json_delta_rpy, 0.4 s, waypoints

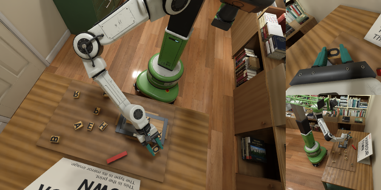R 790 236 95, 32 75 -58, 90 -43 -6, 41. Base. Camera 862 155 794, -38 -16 -91, -49 87 6

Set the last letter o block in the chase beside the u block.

{"arm": {"position": {"x": -27.4, "y": -34.6, "z": -1.3}, "rotation": {"roll": 1.1, "pitch": 2.0, "yaw": 18.6}, "grip": 0.33}}
